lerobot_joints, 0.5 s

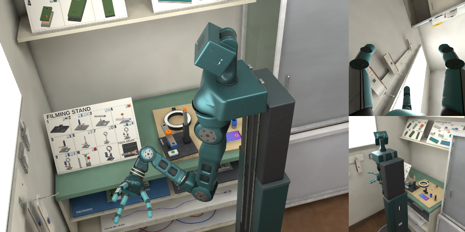R joints 36 1 124 55 -98 -102, 430 32 213, 37 93 -6, -56 27 78, 148, tips 0 -84 153, 73 42 153, -73 42 152. Torso joints 672. Base. Camera 405 943 1375, -15 -76 -64, -96 25 -7
{"j1.pos": 36.5, "j2.pos": 0.5, "j3.pos": 123.9, "j4.pos": 55.3, "j5.pos": -98.2, "j6.pos": -102.2, "grip.pos": 100, "thumb_x.pos": 0.0, "thumb_y.pos": -84.1, "thumb_z.pos": 152.9, "index_x.pos": 73.2, "index_y.pos": 42.3, "index_z.pos": 152.8, "middle_x.pos": -72.6, "middle_y.pos": 41.9, "middle_z.pos": 152.4, "t1.pos": 671.6, "forward.pos": 0.0, "left.pos": 0.0, "turn_left.pos": 0.0}

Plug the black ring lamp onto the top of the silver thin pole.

{"j1.pos": 36.6, "j2.pos": 0.7, "j3.pos": 123.6, "j4.pos": 55.4, "j5.pos": -98.3, "j6.pos": -102.3, "grip.pos": 100, "thumb_x.pos": 0.0, "thumb_y.pos": -84.7, "thumb_z.pos": 152.5, "index_x.pos": 73.5, "index_y.pos": 41.7, "index_z.pos": 152.8, "middle_x.pos": -72.8, "middle_y.pos": 41.9, "middle_z.pos": 152.3, "t1.pos": 671.6, "forward.pos": 2.2, "left.pos": 0.0, "turn_left.pos": -4.7}
